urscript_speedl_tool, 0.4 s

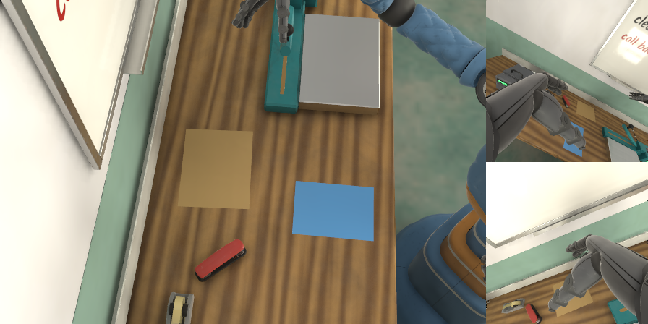R 23 1029 859, -35 60 -72, -82 17 54, 96, tips 17 -13 122, 29 106 123, 6 107 125, -18 107 121. L 447 947 314, -33 49 80, 90 -9 43, 96, tips 17 13 122, 29 -106 123, 6 -107 125, -18 -107 121. Camera 1515, -1 89 46, 100 2 0

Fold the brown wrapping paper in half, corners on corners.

speedl(in_tool([-0.174, 0.213, 0.254, 0.02, -0.42, -0.22]), a=5) # right
rq_move(0) # right
set_thumb([0.000, 0.000, 0.000]) # right
set_index([0.000, 0.000, 0.000]) # right
set_middle([0.000, 0.000, 0.000]) # right
set_ring([0.000, 0.000, 0.000]) # right
speedl(in_tool([0.000, 0.000, 0.000, 0.00, 0.00, 0.00]), a=5) # left
rq_move(0) # left
set_thumb([0.000, 0.000, 0.000]) # left
set_index([0.000, 0.000, 0.000]) # left
set_middle([0.000, 0.000, 0.000]) # left
set_ring([0.000, 0.000, 0.000]) # left
